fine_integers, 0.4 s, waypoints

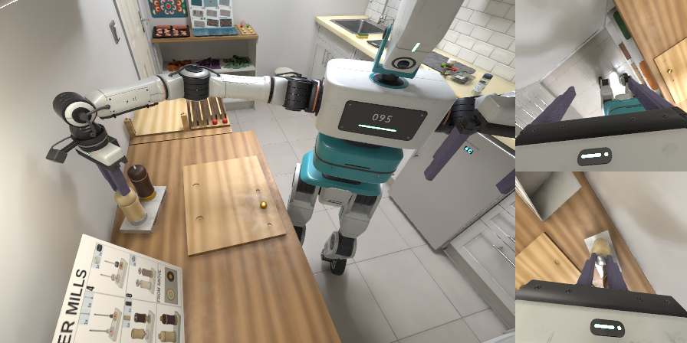R 410 -685 179, 0 0 -100, -27 -96 0, 25. L 345 140 382, 0 0 -100, 0 -100 0, 128. Base. Camera 761 -215 719, -69 -13 -71, -23 97 4
41010,-68454,17868,-31087,4354,-4,2474,34513,13986,38183,31413,-1,2,12800,0,0,0

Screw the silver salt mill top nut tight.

41038,-68437,17885,-31278,2641,-17,4074,34507,13999,38166,31411,-1,3,12800,1,-4,-1
